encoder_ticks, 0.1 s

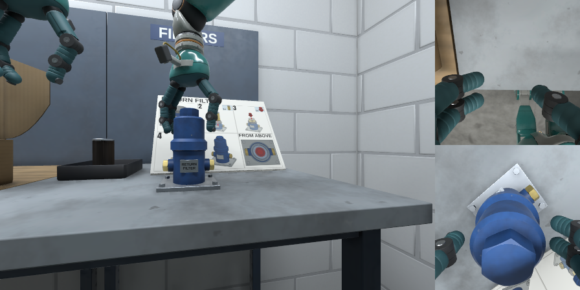R joints 165 34 -127 77 -33 73 173, 528 4 125, 0 0 -100, 55 83 0, 84, tips 0 -51 145, 12 50 147, -12 50 147. L joints 140 81 -77 106 -61 106 -30, 447 228 191, -1 0 -100, 1 -100 0, 46, tips 0 32 145, 12 -31 146, -12 -31 146. Torso joints 351. Base. Head -7 0. Camera 180 -11 85, 99 -13 0, -13 -99 0
3920,2432,601,2928,1674,2874,4018,84,0,-51,145,12,50,147,-12,50,147,3645,2973,1173,3251,1357,3253,1708,46,0,32,145,12,-31,146,-12,-31,146,351,0,0,2048,1966,2049

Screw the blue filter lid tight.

3922,2432,603,2925,1675,2879,4016,84,0,-52,145,12,50,146,-12,51,146,3645,2973,1173,3251,1357,3253,1708,46,0,32,145,12,-31,146,-12,-32,146,351,0,0,2048,1966,2048
